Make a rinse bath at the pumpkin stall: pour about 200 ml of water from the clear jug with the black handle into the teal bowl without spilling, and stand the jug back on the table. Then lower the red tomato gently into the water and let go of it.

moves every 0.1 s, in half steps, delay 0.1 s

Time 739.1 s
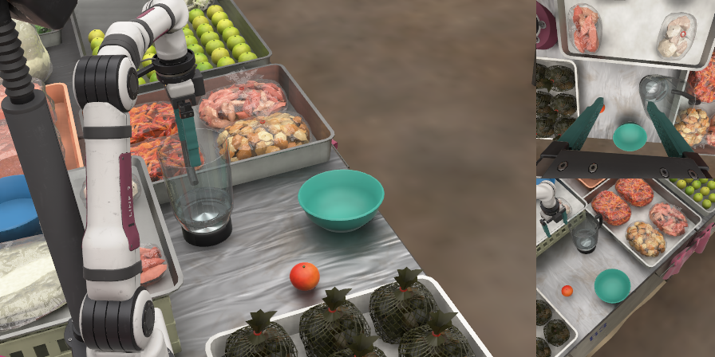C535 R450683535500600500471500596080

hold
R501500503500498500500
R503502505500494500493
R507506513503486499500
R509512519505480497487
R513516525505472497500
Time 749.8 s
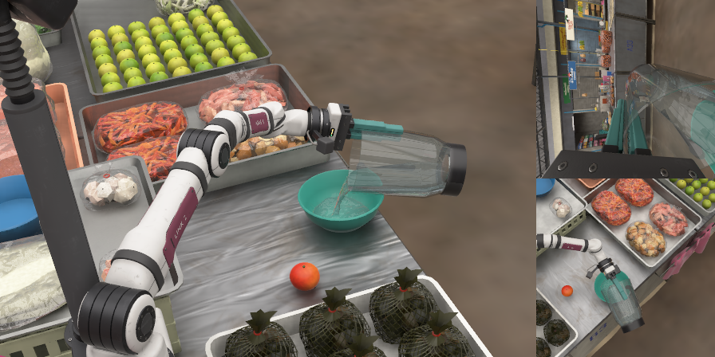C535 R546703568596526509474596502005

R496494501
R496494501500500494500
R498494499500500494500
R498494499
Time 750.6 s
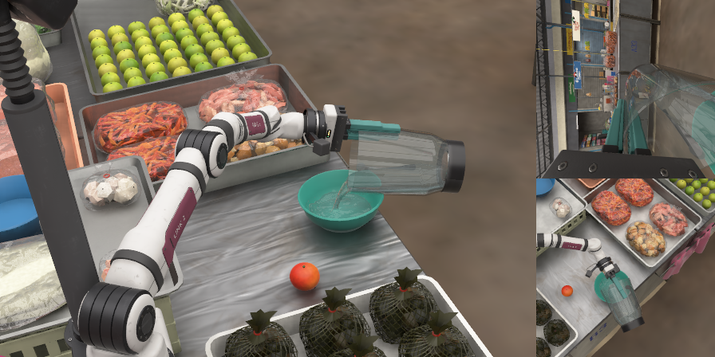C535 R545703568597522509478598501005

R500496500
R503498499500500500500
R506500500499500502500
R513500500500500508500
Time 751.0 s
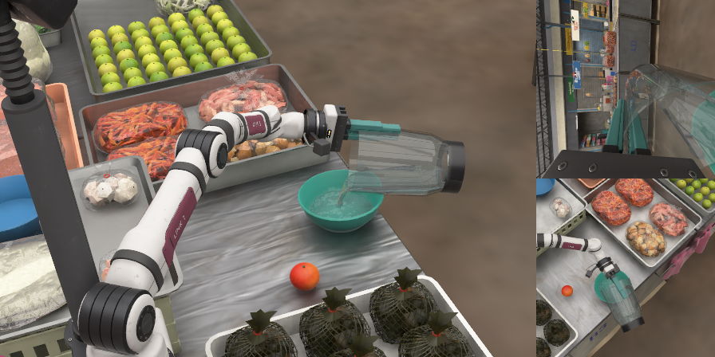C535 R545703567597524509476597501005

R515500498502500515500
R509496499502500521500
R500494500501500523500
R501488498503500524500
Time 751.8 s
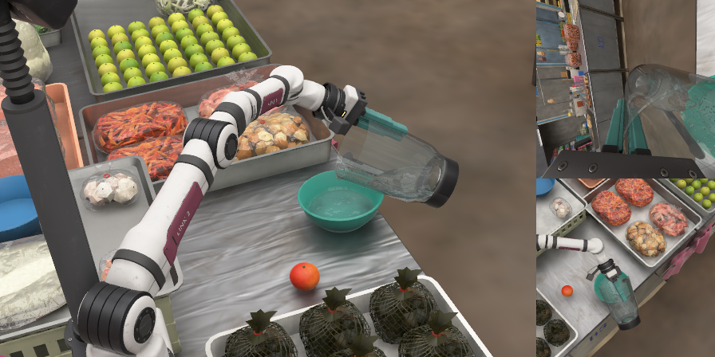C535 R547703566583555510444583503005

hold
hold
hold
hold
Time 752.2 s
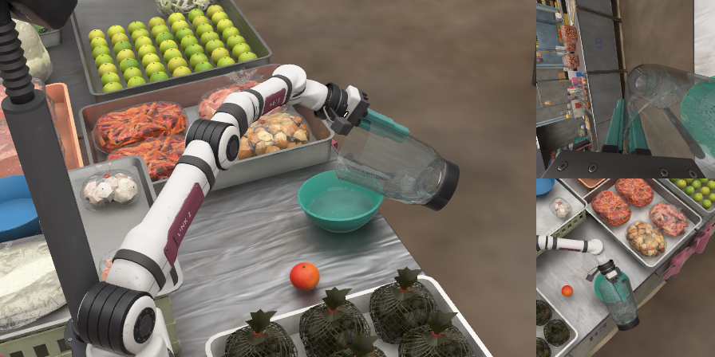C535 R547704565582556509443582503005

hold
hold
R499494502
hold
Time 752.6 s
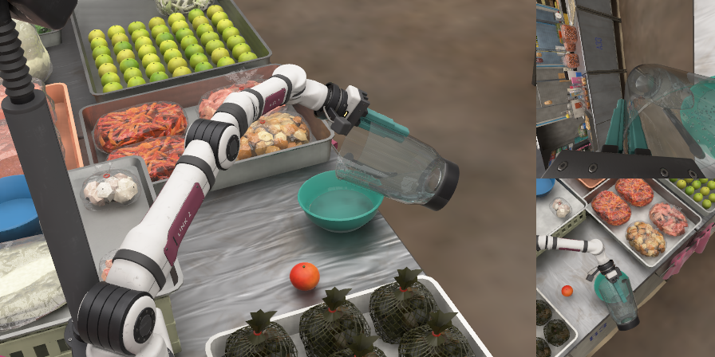C535 R547703565582556509443582503005

R500494500
hold
hold
hold
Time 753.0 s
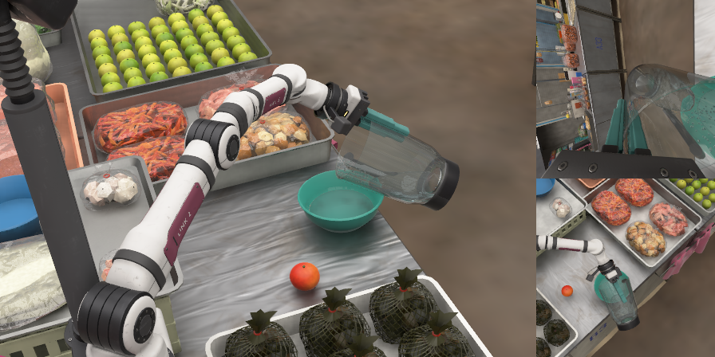C535 R547703565582556509443582503005

hold
hold
hold
hold
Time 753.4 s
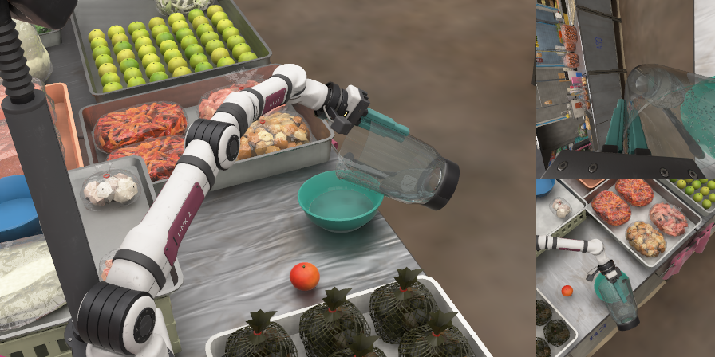C535 R547703565582556509443582503005

hold
hold
R494486498499500502500
R487474494501502504500
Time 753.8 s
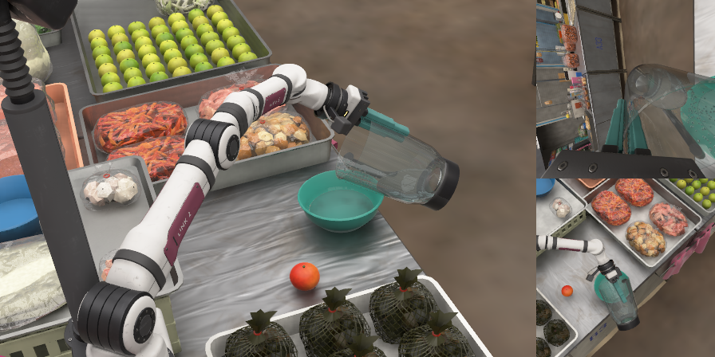C535 R547703565582557509443582503005

R474458488503506509500
R461446484504510514500
R443438482504510520500
R428440484505512523500
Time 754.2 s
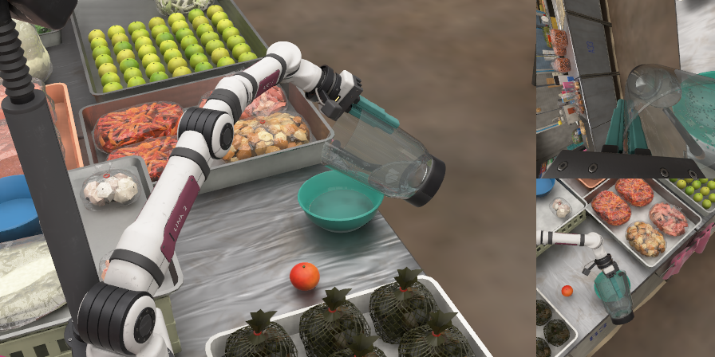C535 R541695562575566506434575506005

R416454486505514525500
R409468490507514525500
R404484497509514526500
R401494501509514530500
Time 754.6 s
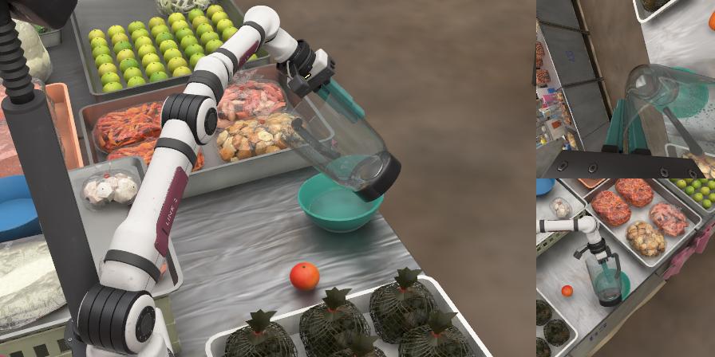C535 R523687559561579502422560515005

R398506504509514532500
R399512508509514530500
R398524510509514530500
R399534508511514531500
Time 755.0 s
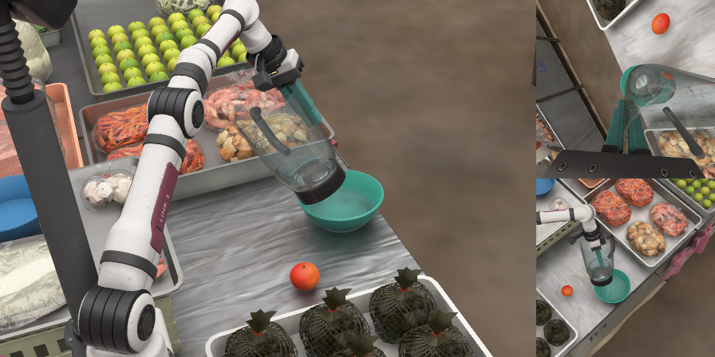C535 R503690560543590502413541526005

R398544504511514531500
R398552497509514532500
R399554494509512532500
R402556490510512528500
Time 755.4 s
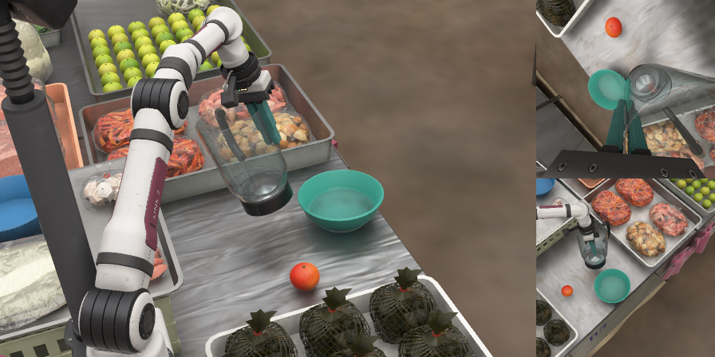C535 R483700561524597507409520537005

R409556488509512526500
R419554489507510525500
R437548493506508521500
R454540494505506516500
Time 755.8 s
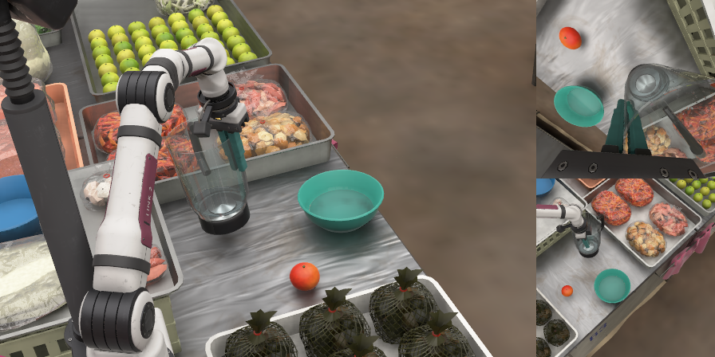C535 R466712560509599513411503545005

R470530495503504511500
R484520497501502509500
R492510500
R496502499503500505500
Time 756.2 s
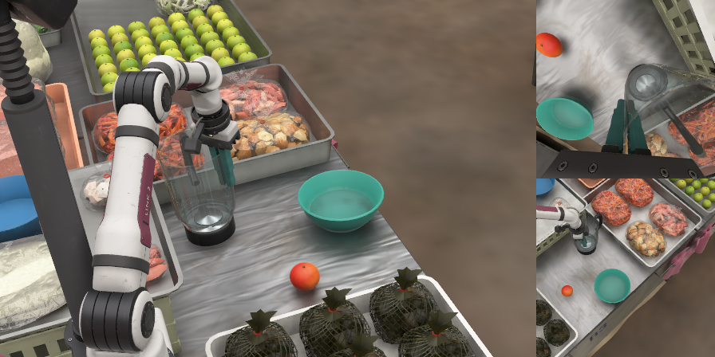C535 R461719559504599514412497547005

hold
R500504500501500504529
hold
hold
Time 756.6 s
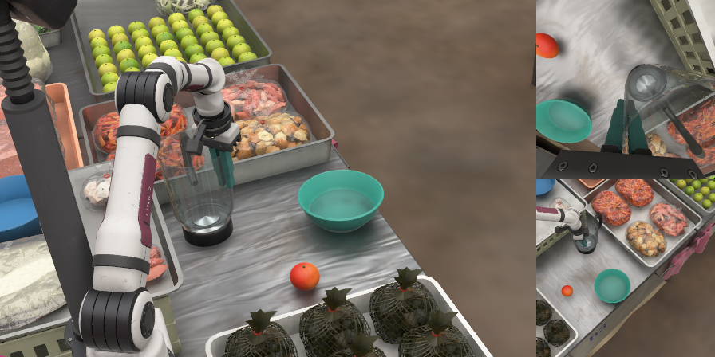C535 R461719559502599514412495547013

hold
hold
hold
hold
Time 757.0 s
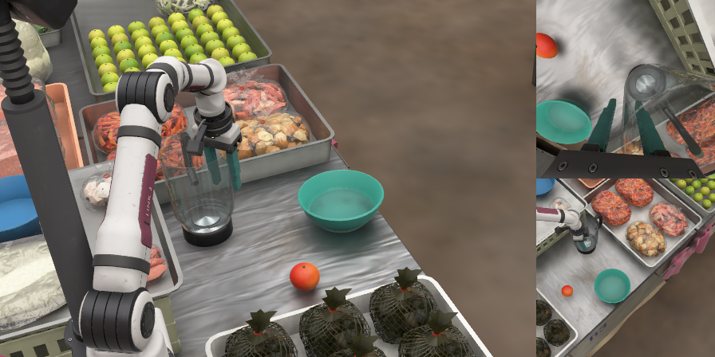C535 R461719559501599514412494547034

hold
hold
hold
hold
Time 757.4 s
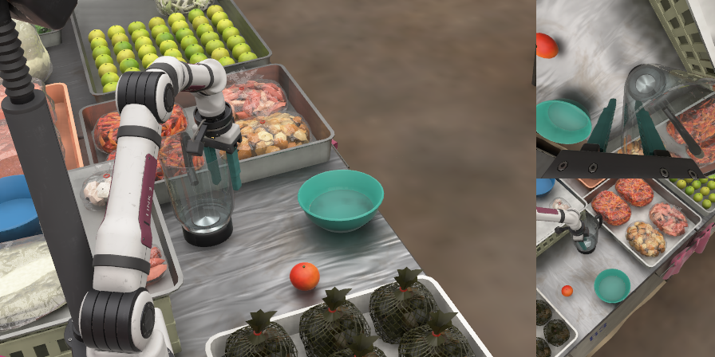C535 R461719559502599514412494547034

R498502499
hold
hold
hold
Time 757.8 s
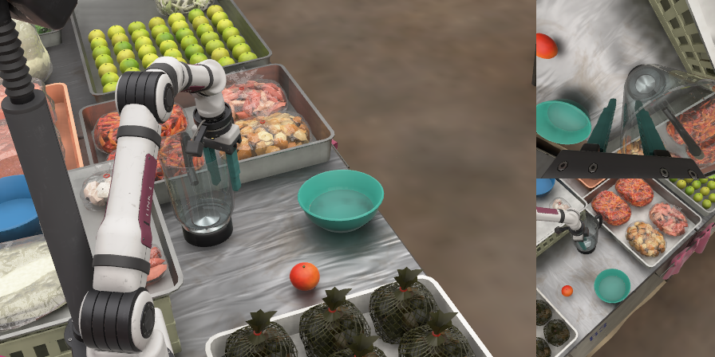C535 R460720559502599514412495547034

R501488498
R501474496
R500452492
R499432489500500500503
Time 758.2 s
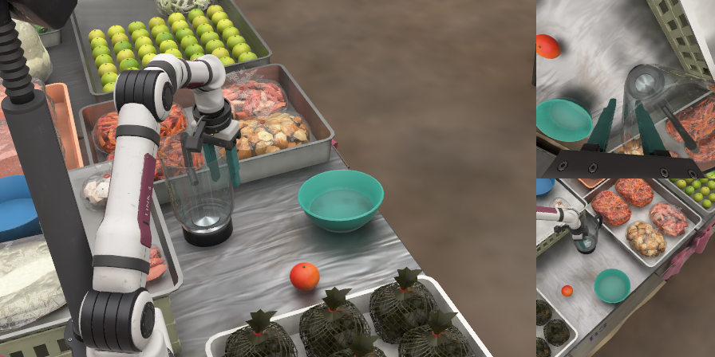C535 R460716559502599514412495547034

R501414484
R507412477498500499519
R519426466
R535450454496502501520
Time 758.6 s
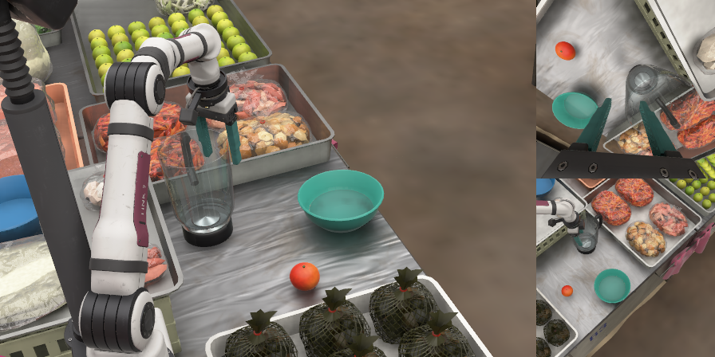C535 R461701556502599515412495547051

R550484440491502501500
R561514433489502501504
R563542432491502501500
R563560434491502501500
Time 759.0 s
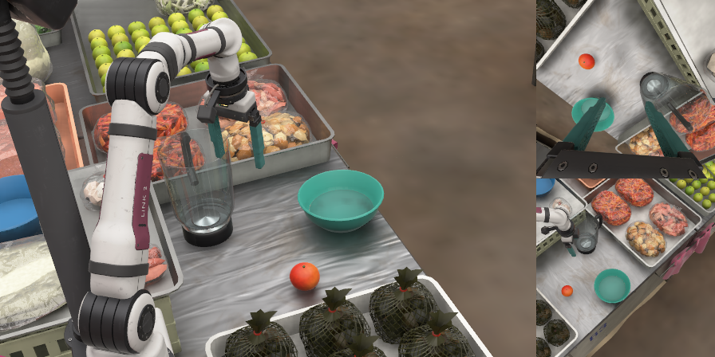C535 R472697543501599511413496548072

R560572437490502499500
R557578438490504499500
R555580440492502500500
R554578441494502500500
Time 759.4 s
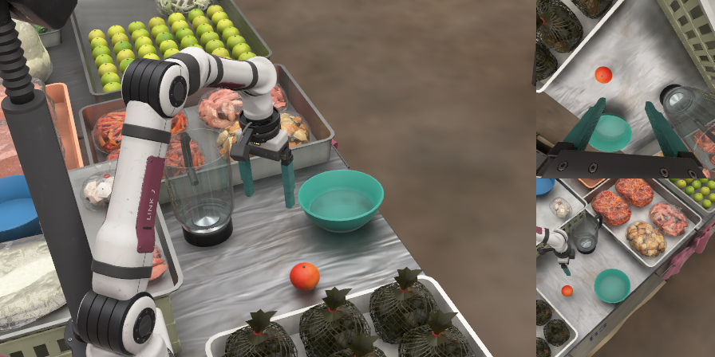C535 R484712530500600505414498550072

R550570448494502500500
R543562455494502500500
R531544468494502498500
R520528477
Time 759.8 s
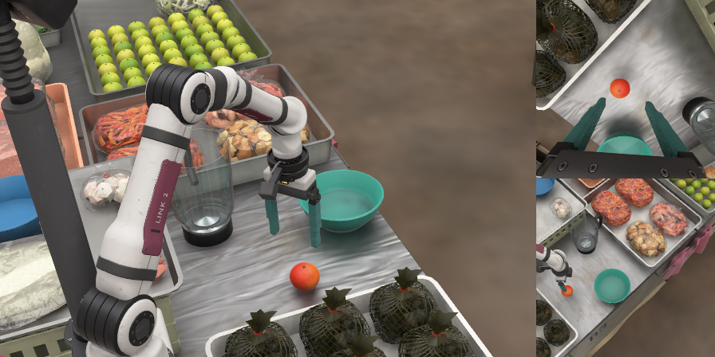C535 R493726520499600501414499551072

R508514488
hold
hold
hold
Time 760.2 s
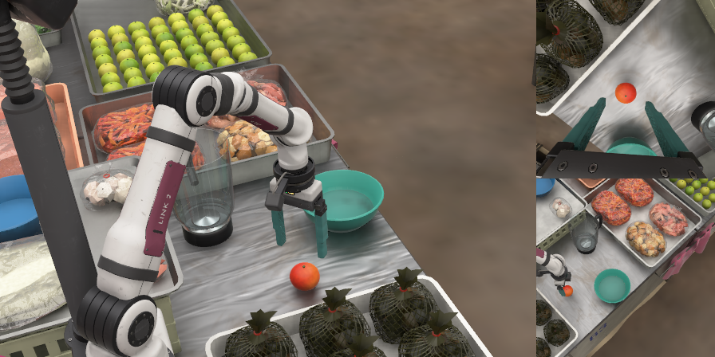C535 R495729518500600500414500552072

R502508501
R502520501
R500538500
R500552500
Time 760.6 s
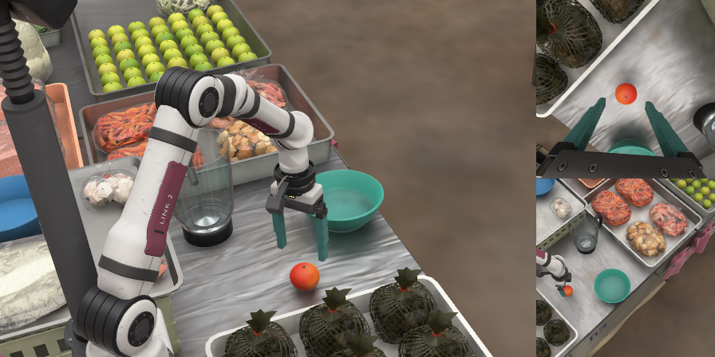C535 R495731518500600500414500552072

R501564498
R503566499500500500497
R501558498
R501544498
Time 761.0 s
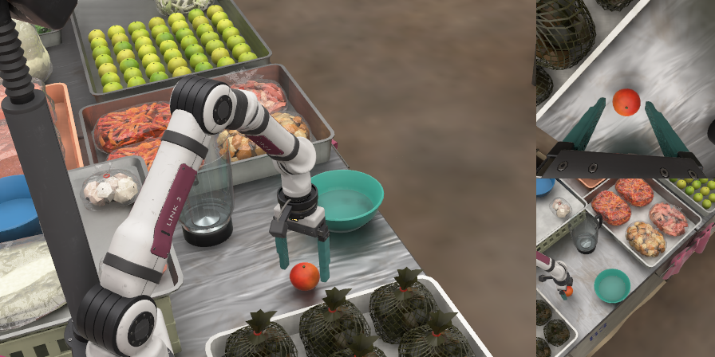C535 R495744518500600499414500551069

R500528500
R502516501
R500506500
hold
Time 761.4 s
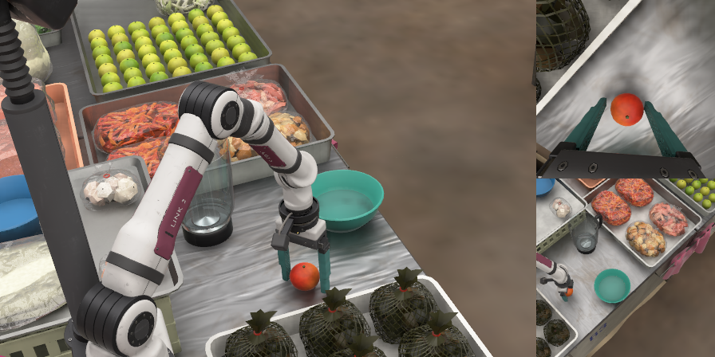C535 R495750517500600500414500552069

hold
R500500500500500500480
hold
hold
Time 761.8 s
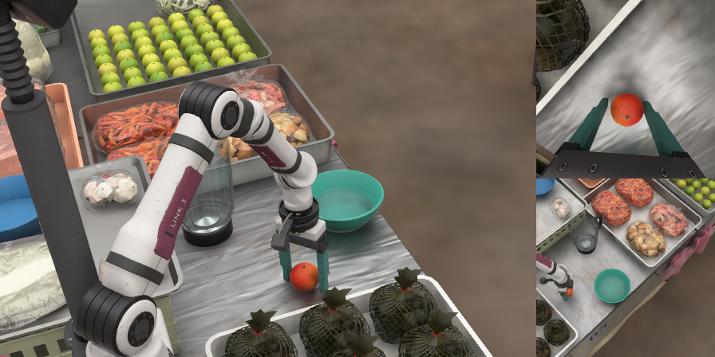C535 R495750517500600500414500552064

hold
hold
hold
R502492507
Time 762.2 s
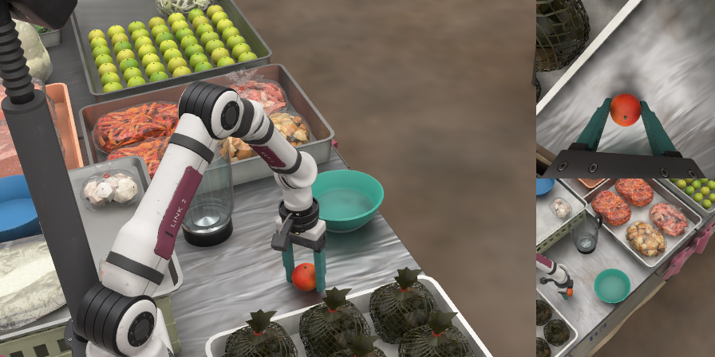C535 R495750517500600500414500552051

R506480514503500499500
R512462529505500497500
R518446541508500496500
R524436558510500495500
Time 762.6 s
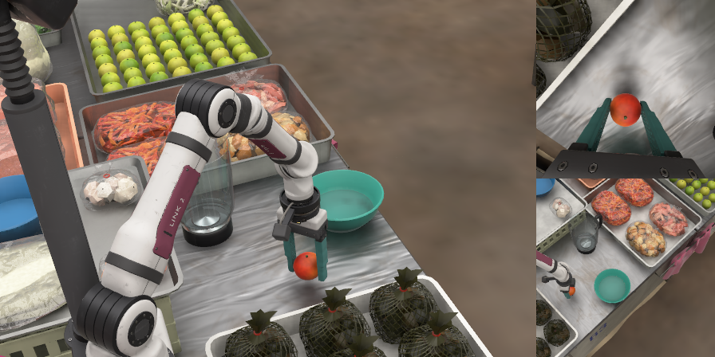C535 R497744522501600502414500552051

R529436568511500493500
R532448579513500493500
R535460589513500492500
R540476594516500490500
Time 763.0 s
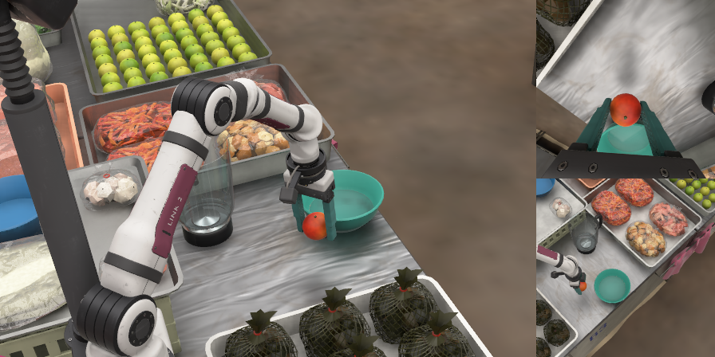C535 R503732536506599509414500552051

R542488599518500491500
R540502599518500491500
R538512594516500490500
R532524579515500492500
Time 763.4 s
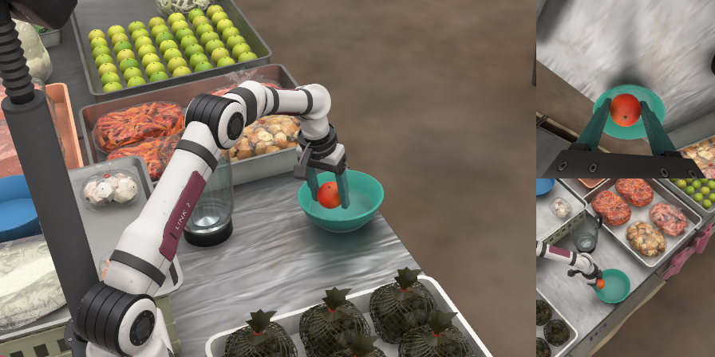C535 R510730553511598518414500552051

R526532563513500493500
R518532543510500495500
R513526527
R507516513
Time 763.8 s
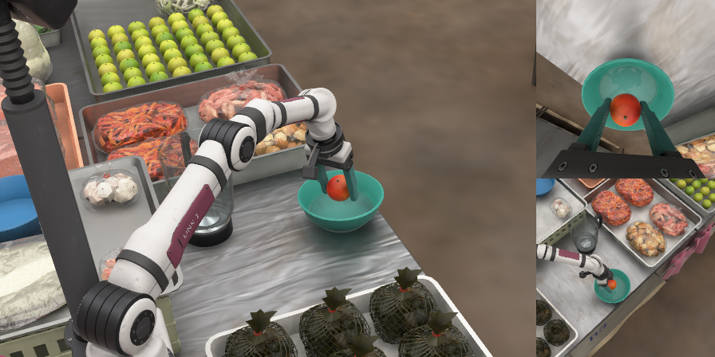C535 R516736567515596525414500552051

R503506503503500499500
hold
hold
R500504500
